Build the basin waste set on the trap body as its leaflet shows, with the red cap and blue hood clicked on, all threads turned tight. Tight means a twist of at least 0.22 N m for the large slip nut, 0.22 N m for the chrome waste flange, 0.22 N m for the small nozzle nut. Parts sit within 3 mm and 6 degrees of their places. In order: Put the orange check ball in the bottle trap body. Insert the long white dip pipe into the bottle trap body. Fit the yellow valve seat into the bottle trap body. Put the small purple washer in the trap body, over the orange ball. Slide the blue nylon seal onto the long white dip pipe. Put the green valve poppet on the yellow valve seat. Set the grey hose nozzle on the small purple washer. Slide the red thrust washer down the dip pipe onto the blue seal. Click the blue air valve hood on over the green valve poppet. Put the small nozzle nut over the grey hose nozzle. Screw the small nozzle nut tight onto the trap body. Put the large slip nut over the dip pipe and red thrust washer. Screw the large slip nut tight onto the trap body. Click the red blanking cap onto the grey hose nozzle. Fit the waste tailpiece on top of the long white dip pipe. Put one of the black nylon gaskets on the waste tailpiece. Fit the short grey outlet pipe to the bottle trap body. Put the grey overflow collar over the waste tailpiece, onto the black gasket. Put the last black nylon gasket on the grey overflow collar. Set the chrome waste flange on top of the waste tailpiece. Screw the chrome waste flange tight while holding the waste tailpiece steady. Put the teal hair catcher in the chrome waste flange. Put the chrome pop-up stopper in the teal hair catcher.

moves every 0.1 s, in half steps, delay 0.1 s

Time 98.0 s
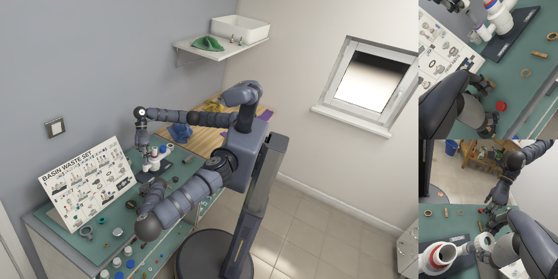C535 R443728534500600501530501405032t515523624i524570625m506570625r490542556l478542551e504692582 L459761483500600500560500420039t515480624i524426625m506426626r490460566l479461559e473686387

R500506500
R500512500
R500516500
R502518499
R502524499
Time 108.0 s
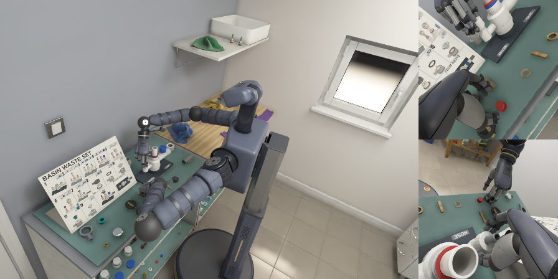C535 R443744534500600500529500404044t515518624i524576625m506577626r490540566l479539560e504688585 L459761483500600500560500420039t515480624i524426625m506426626r490460566l479461559e473686387

R499500498500400500500t500502500i500499500m500498499
R499500498502418499500t500507500i499497500m500496499r500500499l500500499
R500498500504454498500t500499500i500499500m500495500r500499500l501500500
R501498502504494500500t500499500i500499500m500496500
R502500504503526501500m500496500r500500501l500500501e511500539
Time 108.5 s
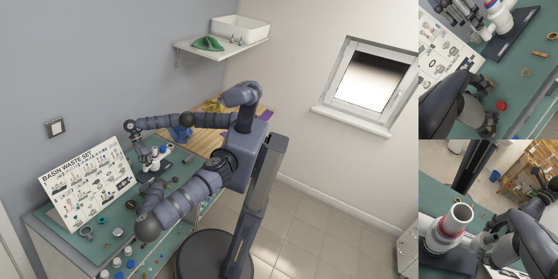C535 R442744533501600500575499434035t515520624i524572626m506569625r490540566l479539559e495685565 L458761483500600500560500420039t515480624i524426625m506426626r490460566l479461559e473686387

R501502506503554501500t500505500i500498500m500500499r500501500
R500502504503580501500t501510499i500495499m500497499r500501498l500500498
R500502504501596502500t501515497i499493498m500494498r500500497e557516615
R502500504498600501500t502517496i499492498m500492497r500500497l501500497
R502500504498600501500r500500497l501500497
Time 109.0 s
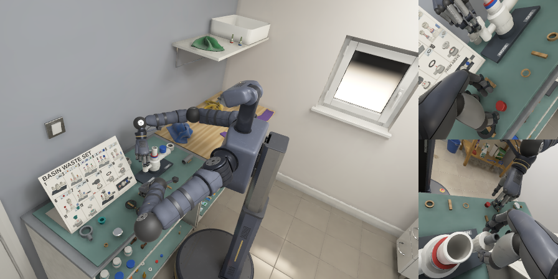C535 R442744534500600501513501401032t514523624i524571625m506570625r490540563l479539557e506688590 L459761483500600500560500420039t515480624i524426625m506426626r490460566l479461559e473686387

R503500501500596500500i499492498m500491497r500500497
R503500501500590500500t503514497r500500497l500500498e545480561
R502500499499582503500r500500497l500500498
R502500499499574503500
R504500498498572501500t504515497r500501497l500501498e515486519
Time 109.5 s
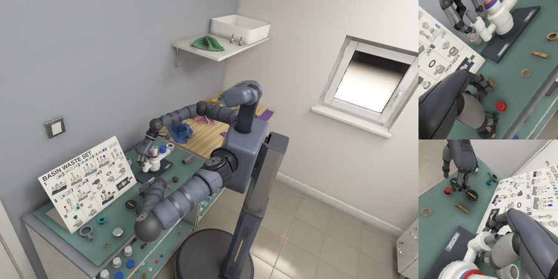C535 R443744534501600501437501422032t514523624i524570625m506570625r490540559l479539554e516684604 L459761483500600500560500420039t515480624i524426625m506426626r490460566l479461559e473686387

R504500498500572500500
R504500498500572500500
R504500498501578502500r499501499l500501499
R503500497501588502500
R502500495501594502500
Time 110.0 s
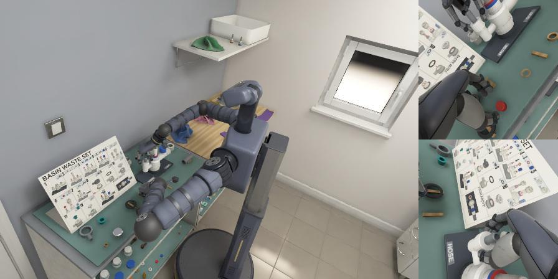C535 R443745534501600500401501483032t515523624i524571625m506570625r490542557l478541552e516687602 L459761483500600500560500420039t515480624i524426625m506426626r490460566l479461559e473686387

R500500496501598502500r500501499l500501499
R500500496501600502500
R500500496503600501500e453524422
R500498496503578501500
R500498496501538502500
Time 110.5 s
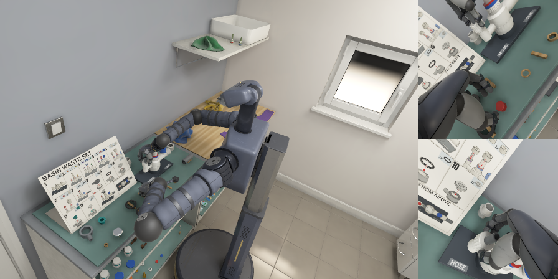C535 R443745534501600500423500564032t515523624i524571625m506570625r490542556l478542551e506694586 L459761483500600500560500420039t515480624i524426625m506426626r490460566l479461559e473686387

hold
hold
hold
Rt502508499i499496500m500496499
R498498496500498500500t499500500i500499500m500499500
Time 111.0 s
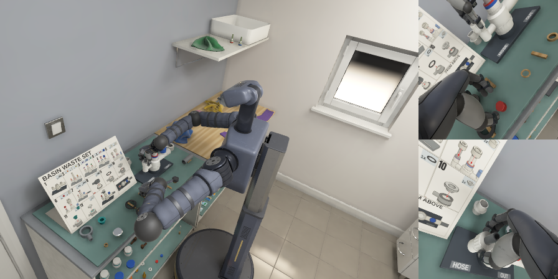C535 R443745534500600500426500567032t515523624i524571625m506570625r490542556l478542551e506694585 L459761483500600500560500420039t515480624i524426625m506426626r490460566l479461559e473686387

R498498496500478500500t500498500i500501500m500501500
R499500498500454500500t500497500i500502500m500502500
R500500500500428500500t500496500i500504500m500503500e530480557
R501500502498410501500t500497500m500503500
R501498502498404501500t500497500i500501500m500503500e543474566
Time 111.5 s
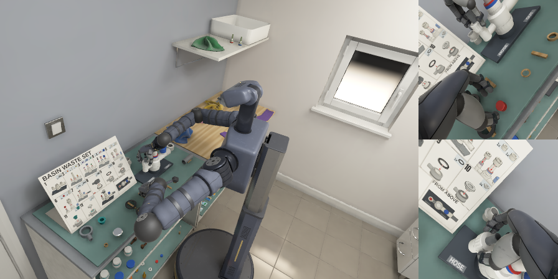C535 R443745534501600500403501523041t514519624i524575625m506574625r490542556l478542551e511691596 L459761483500600500561500420039t515480624i524426625m506426626r490460566l479461559e473686387

R501498502498404501500i500501500r500498503l500500503
R500498500498410501500r500498506l501498505e527468540
R498498501498416501500t501500500l501497504e512456525
R499498503498424501500l501498504
R499498503498430501500r500500502l500500503
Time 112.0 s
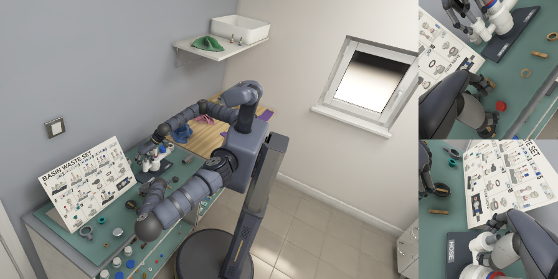C535 R443745534501600501417501445043t515517624i524576625m506576625r490540562l479539556e517682605 L459761483500600500560500420039t515480624i524426625m506426626r490460566l479461559e473686386

R499500503498432501500r500500502
R496498502498430501500r500500502l500500502
R497500499500426500500r500500502
R499500498499422498500r500500502
R500500500499414498500r500500502
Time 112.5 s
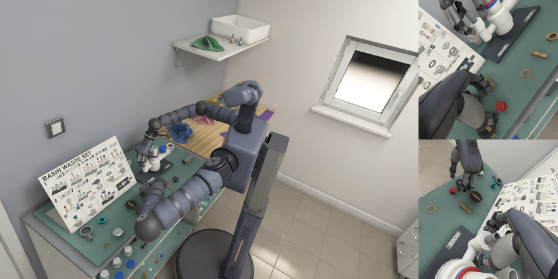C535 R443745534501600501470501405043t515518624i524576625m506576625r490540565l478539559e513686599 L459761483500600500560500420039t515480624i524426625m506426626r490460566l479461559e473686387

R500500500500406500500
R499500498498402501500
R499500498500402500500t500504500i500496500m500496500
R499500498502402499500t500510500i500490500m500495500
R499500498503408501500t500505500i500495500m500495500
